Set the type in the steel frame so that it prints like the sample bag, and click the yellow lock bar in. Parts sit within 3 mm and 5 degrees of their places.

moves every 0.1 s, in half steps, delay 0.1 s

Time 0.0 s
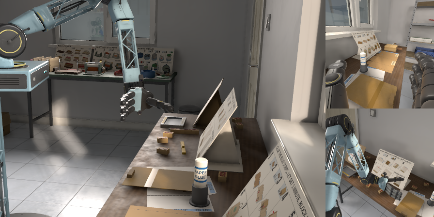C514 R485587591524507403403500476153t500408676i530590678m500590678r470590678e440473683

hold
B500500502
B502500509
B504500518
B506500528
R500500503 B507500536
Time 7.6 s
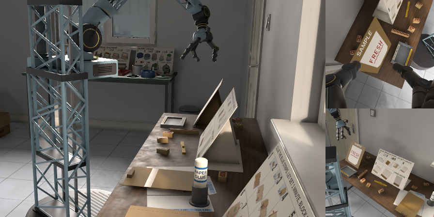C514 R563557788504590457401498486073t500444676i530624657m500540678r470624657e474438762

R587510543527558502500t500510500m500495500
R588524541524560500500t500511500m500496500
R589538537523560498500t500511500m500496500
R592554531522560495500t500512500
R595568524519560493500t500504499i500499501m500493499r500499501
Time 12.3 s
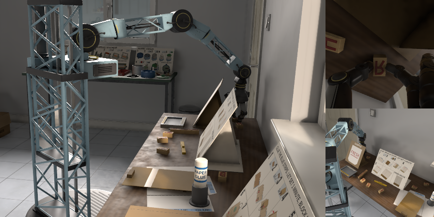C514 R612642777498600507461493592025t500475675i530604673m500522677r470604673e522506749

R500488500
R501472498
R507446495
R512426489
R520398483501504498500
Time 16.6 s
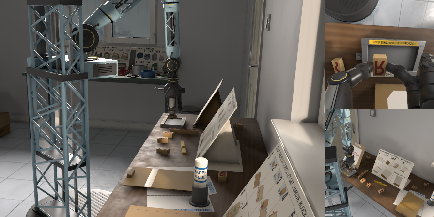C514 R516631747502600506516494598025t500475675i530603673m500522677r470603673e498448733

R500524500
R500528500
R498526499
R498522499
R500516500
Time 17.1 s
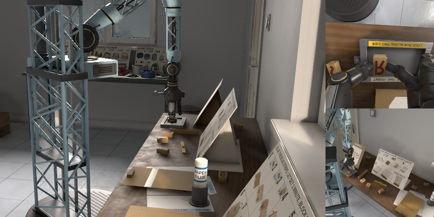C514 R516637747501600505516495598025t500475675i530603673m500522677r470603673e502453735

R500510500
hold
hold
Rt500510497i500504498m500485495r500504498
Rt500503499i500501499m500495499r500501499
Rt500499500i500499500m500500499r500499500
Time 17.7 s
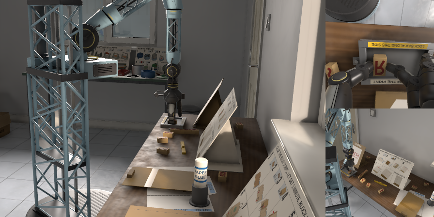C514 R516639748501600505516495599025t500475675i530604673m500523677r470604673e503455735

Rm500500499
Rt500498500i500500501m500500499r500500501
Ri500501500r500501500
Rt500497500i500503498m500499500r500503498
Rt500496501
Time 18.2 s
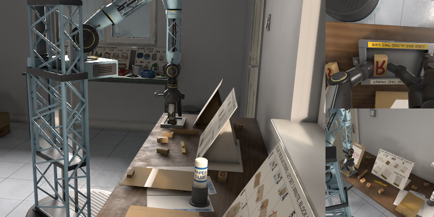C514 R516639748501600505516495599028t500475675i530604673m500526677r470604673e503455735

R500498500m500499500
R500490500t500495501
R500478497t500494501m500501500
R500466497500496500500t500492501i500508495m500505500r500508495
R499458492500490500500t500491500i500515490m500509500r500515490
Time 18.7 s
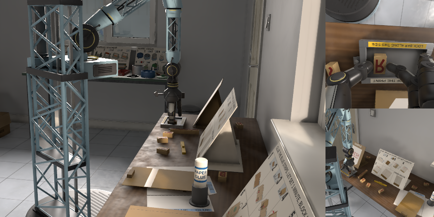C514 R516637747501600505516495599032t500471675i530600675m500526677r470600675e502453735

R497462479499480502500t500490500i500521485m500512500r500521485
R497468461499468504500t500490500i500516488m500511501r500516488
R497476442499456510500i500509493r500509493
R496478431498448514500i500505496r500505496e497486461
R494484424496442517500i500505496m500502500r500505496e500494476
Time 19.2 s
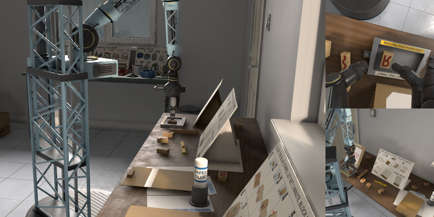C514 R515628740497600505495495600059t500458676i530616665m500540678r470616665e497445729

R494486424493440520500i500505496r500505496e501500493
R493492425491442523500i500505496r500505496e505508510
R491494427486444525500i500505495r500505495e508514525
R489498430482444524500e509520545
R487500431479444522500i500504496r500504496
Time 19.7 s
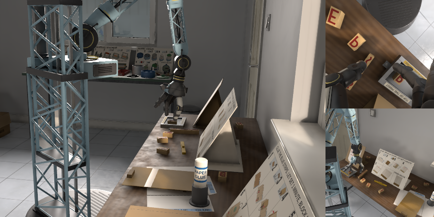C514 R512625721479598494448494585062t500456676i530621660m500542678r470621660e497445726

R483504433476444522500
R484506436473444522500
R482510438470444519500
R482512438469444515500
R477514438466446513500i500505496r500505496e493560623
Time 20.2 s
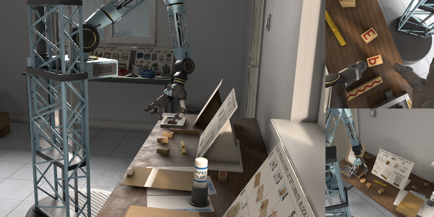C514 R509626703472589464415494552062t500456676i530621660m500542678r470621660e499453742

R478514439465446510500e491568618
R477518444468448507500i500503497r500503497e487576620
R479520448471450504500e481590631
R478524455473456501500e470604640
R481524460477462499500e456618647
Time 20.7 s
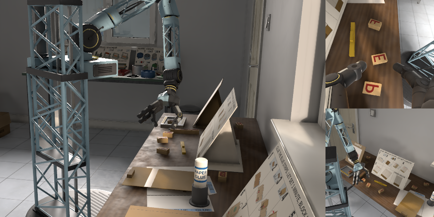C514 R504629687488574434401493511062t500456676i530625657m500542678r470625657e498469768

R486522470483470499500e447616636
R491516479488478498500e446602612
R496510489491488498500e460572571
hold
R500502500
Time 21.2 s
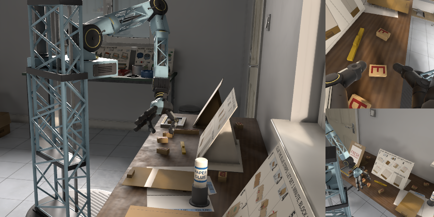C514 R501633680505565424401494488062t500456676i530625657m500542678r470625657e488492796

hold
hold
R500506500
R500514500500498500500
R499524502
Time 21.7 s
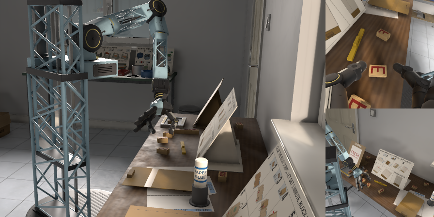C514 R501634680505564423401494488062t500456676i530625657m500542678r470625657e487494797

R497528503500498500500t500501500m500498500
R497528500t500502500i500499501m500496499r500499501
R498526499t500507499i500495505m500489498r500495505
R500522500t500501500i500500501m500498500r500500501
R502516501i500501499m500502501r500501499
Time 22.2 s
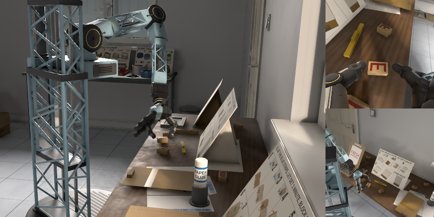C514 R501640680506564423401494487056t500458675i530624658m500537677r470624658e486504801

Rm500505501
R500502500i500502498r500502498
hold
Rt500503500i500503498m500496500
Rt500507500m500492500r500502498
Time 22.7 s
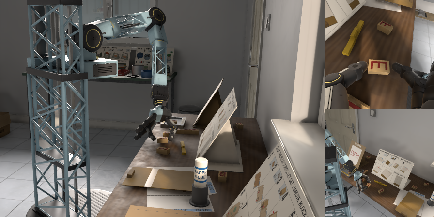C514 R501642680506564423401494487058t500459676i530622659m500539678r470622659e486506802

Rt500510500m500490500
Rt500504500m500495500
Rm500496499
Rt500506498i500495504m500487496r500500499
Rt500512497i500493506m500479494r500496503
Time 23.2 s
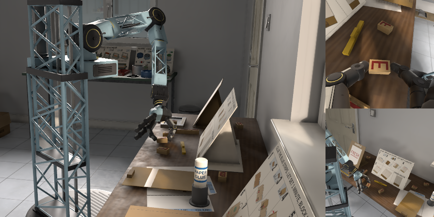C514 R501642680506564423401494487047t500463676i530624657m500534678r470621660e486506802

Rt500514496i500492506m500478493r500494505
Rt500515496i500492506m500478493r500494504
Ri500492506r500496503
Ri500492505r500496503
Ri500492505r500494504
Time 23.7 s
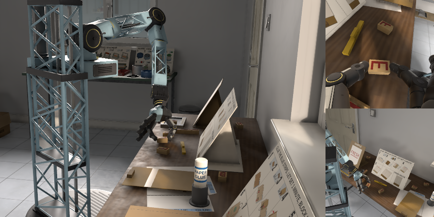C514 R501643680506564423401494487044t500464675i530613666m500532678r470611668e486506802

Ri500492505r500497502
R500498500i500492505
R500488500i500492504r500499500
R500474500i500492504
R503456505503500500500i500494503r500498501
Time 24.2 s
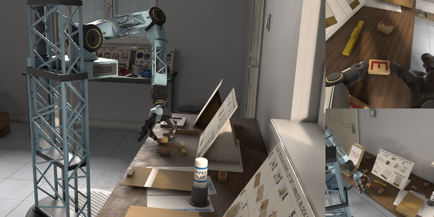C514 R501642680506564423401494487044t500464675i530601673m500532678r470607671e486505802

R507444516504500501500r500495503
R512444539510502501500e503380450
R513452556514504502500e497376445
R516460577517504501500e488380443
R516470601519504503500e489382433
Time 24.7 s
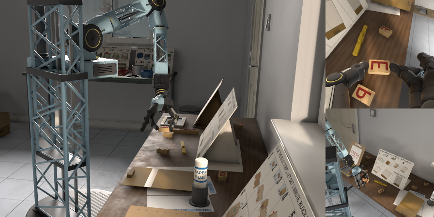C514 R503630687505569428401494487044t500464675i530595676m500532678r470601674e485482794

R520478625517504501500
R522488637512504502500
R522498640504506501500
R524506639499512502500
R524510641492516501500
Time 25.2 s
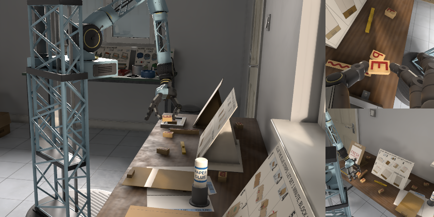C514 R508625717502576435401495490044t500464675i530595676m500532678r470601674e482460781

R527514638486520501500
R525520631483522501500
R525522613483524501500
R520522588483522501500
R514520557489516501500
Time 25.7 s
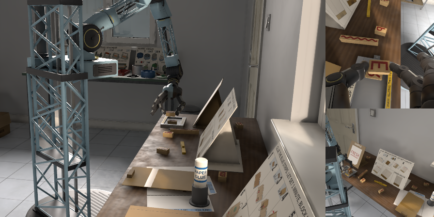C514 R514628750491569428400494507044t500464675i530595676m500532678r470601674e486471786

R508516533493510502500
R505508512
hold
hold
hold
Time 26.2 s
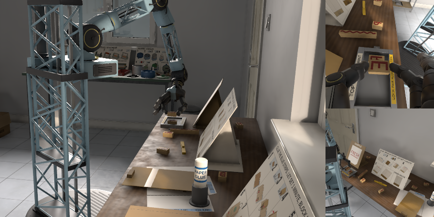C514 R516631758484564425401493516044t500464675i530595676m500532678r470601674e488479789

hold
hold
R501500498
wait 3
R500504500
R500510500498500499500
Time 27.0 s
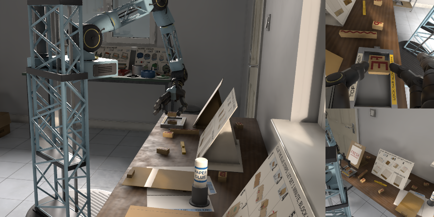C514 R516631758484564425401493516044t500464675i530595676m500532678r470601674e488479789

R500518500e498520514
R499524502
R499528502
R500530500
R500526500
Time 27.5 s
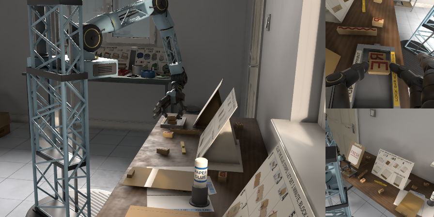C514 R516636758484563424401494516044t500464675i530595676m500532678r470601674e489484791

R500522500
R498516499
R500510500
hold
hold
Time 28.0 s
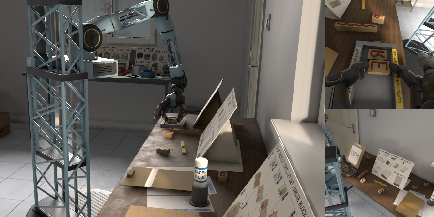C514 R516640758484563424401493516044t500464675i530595676m500531677r470601674e490488792

Rt500508499m500489498
R499502502t500501500m500499500
Rt500499500m500501500
R499500502
R499494502t500500499m500502500
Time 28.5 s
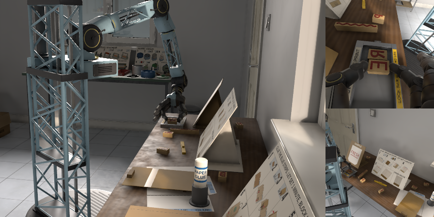C514 R516640758484563424401493516047t500461676i530595676m500531677r470601674e490488792

R500484500t500501499m500501500
R498464499t500498499m500504500
R497446495500502500500t500494500i500512494m500509501r500510494
R505428488503508500500i500519489m500509501r500514491
R518414476507516498500t500497501i500522486m500506501r500513491
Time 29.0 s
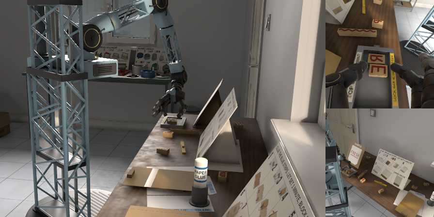C514 R515632758484564425402494516057t500458675i530601673m500538678r470606671e488482790

R540398463514524496500i500516489m500502500r500511492
R554390452519532493500i500511492r500511491
R572390446525538490500i500506495e509400384
R582398444529540488500i500503497r500504496
R592406444530540483500r500504497
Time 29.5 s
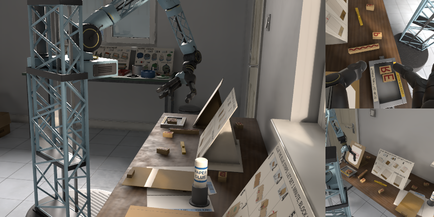C514 R527607748472576441408496539063t500456676i530623659m500542678r470622660e490458769

R598412444530542481500i500504496r500504496
R602420445529544478500i500505496r500503497
R605424451529544475500r500501499
R609430456529542472500
R613434463526542470500i500501499
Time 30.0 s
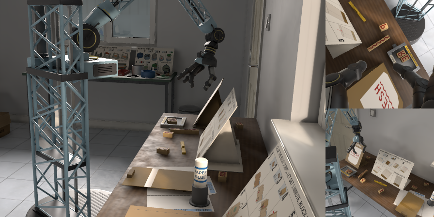C514 R552586736472592474428497569063t500456676i530624657m500542678r470625657e490442741

R618438469522542469500
R620444476518544470500
R624452487516544472500
R626466497512542474500e523522491
R623488513508540475500
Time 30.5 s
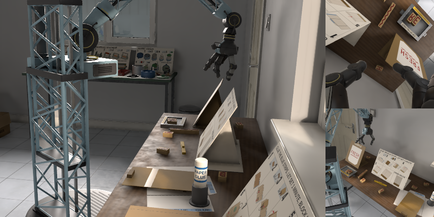C514 R583572730491600497458499591063t500456676i530625657m500542678r470625657e492439726

R616514528504536480500
R597550541502530488500
R577582545500524494500
R552612547500518497500
R532626543498512499500
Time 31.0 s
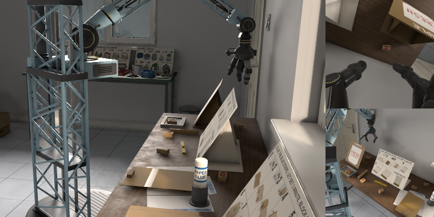C514 R608581737501600500485500599063t500456676i530625657m500542678r470625657e504455731

R514636539500506500500
R504640535500504500500e541586529
R497640529500502500500e535582527
R492632525e531578522
R492614519500500500500e527570515
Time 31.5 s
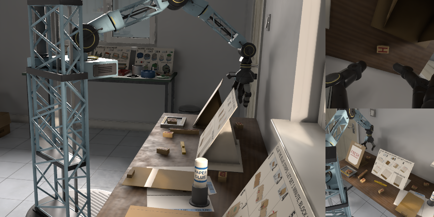C514 R611614745500600500490500600063t500456676i530625657m500542678r470625657e516477737

R490594515
R492566512
R494544508
R496522505
hold
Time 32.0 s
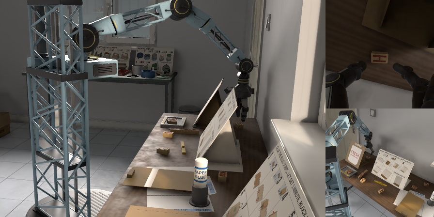C514 R610632748500600500490500600063t500456676i530625657m500542678r470625657e520490740

hold
hold
R498508499
R498516499
R498526499
R499528502t500502500m500498500
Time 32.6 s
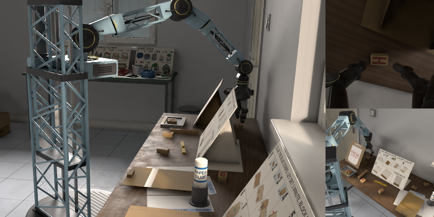C514 R609634748500600500490500600063t500456676i530625657m500542678r470625657e521491740

R497530500500502500500i500499500m500497500
R497528500t500507499i500496503m500489499r500495504
R498524499t500502500i500501500m500499500r500500501
R500516500t500499500r500501499
Rt500498500
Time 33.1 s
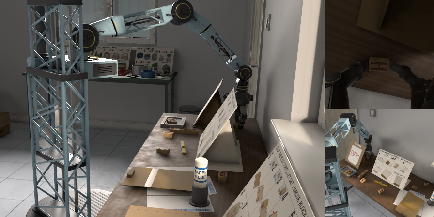C514 R609641748500600500491500600052t500460676i530623658m500535678r470622659e522496740

R500502500
Rt500502500m500498500
Rt500506500m500494500
Rt500509500m500491500
Rt500502500m500498500
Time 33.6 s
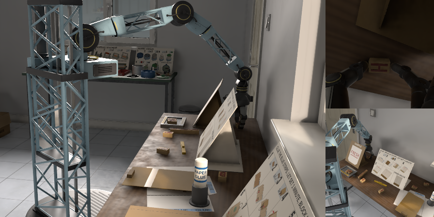C514 R609642748500600500491500600051t500462676i530624657m500535678r470624657e522497740

Rt500506499i500497503m500491498r500497503
Rt500511497i500493506m500483495r500493506
Rt500515496i500493506m500478493r500493506
Ri500492506r500492506
Rt500515496i500492506m500478494r500492506
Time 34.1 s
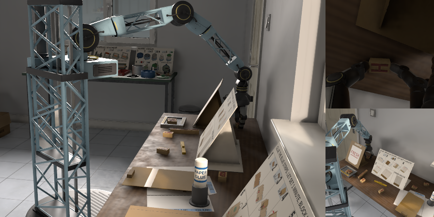C514 R609642748500600500491500600045t500465676i530618663m500532677r470618663e522497740

Ri500492506r500492506
Ri500492505r500492505
Ri500492505r500492505
R500494500i500492505r500492505
R500484500i500492505r500492505
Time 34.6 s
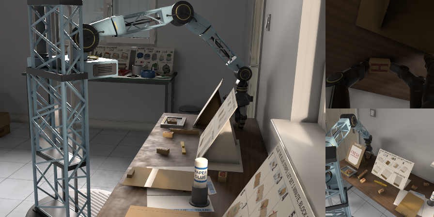C514 R609642748500600500491500600044t500465675i530606671m500532677r470606671e522497740

R504462501
R511438499
R520410496
R523390491500502500500
R522372493500504497500e476432500
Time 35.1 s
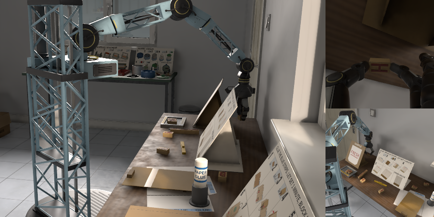C514 R612628747500600500491500600044t500465675i530599675m500532677r470599675e520490739

R512364495500506497500
R497362500
R483364501500504500500
R466368505500498500500
R449374514500492500500
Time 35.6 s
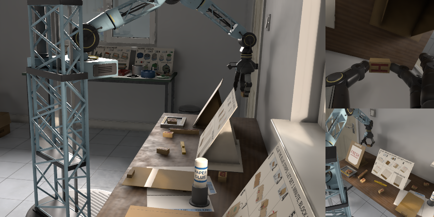C514 R612594747503600500495500600044t500465675i530599675m500532677r470599675e512469738

R431384522499484502500
R414398529499474504500e425406507
R398424539498462506500e424414506
R383452548498450509500e428426504
R376486549497442510500e438440502
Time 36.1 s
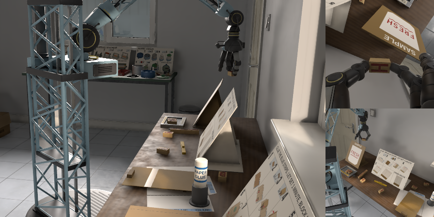C514 R592569754502600500473500596044t500465675i530599675m500532677r470599675e494444738

R376516547495438509500
R380544542494438508500
R384566538495440506500
R392582531498444506500
R398590524499448504500
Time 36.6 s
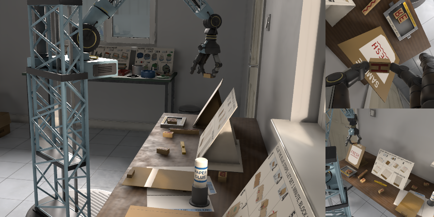C514 R562578764497600496428501570044t500465675i530599675m500532677r470599675e481433739

R404596518499454502500
R407602513500458500500
R411606506503462500500
R415610501503466500500
R417610495506470500500
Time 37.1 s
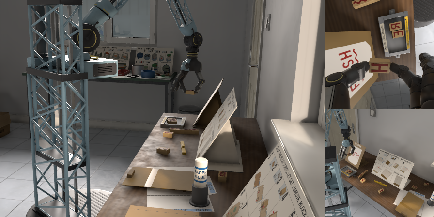C514 R539603767498600495407500538044t500465675i530599675m500532677r470599675e483436742

R419608494506474500500
R427598487506478500500
R438582486506484500500
R452558488504488498500
R465534489503492500500
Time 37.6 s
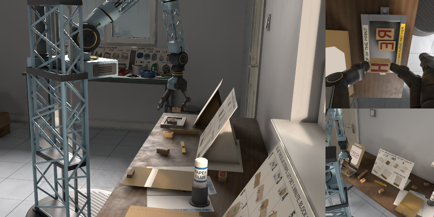C514 R521627765499600499402500519044t500465675i530599675m500532677r470599675e492446747

R480516493
hold
hold
hold
R500500506
R502500513
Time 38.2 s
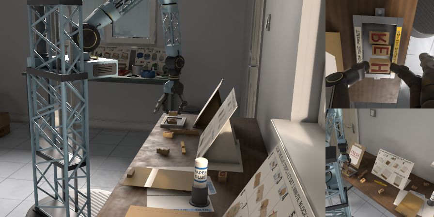C514 R517631764500600500401500516044t500465675i530599675m500532677r470599675e494449748

R503500521
R505502525
R505504528
R507508529
R505510525
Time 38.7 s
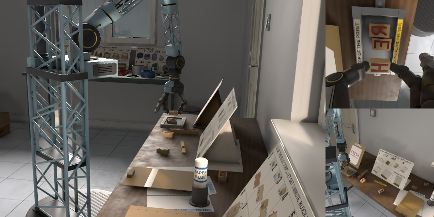C514 R518631769499600500401500516044t500465675i530599675m500532677r470599675e494450751

R503514515
R500520506
R500526500
R500526500
R500522500
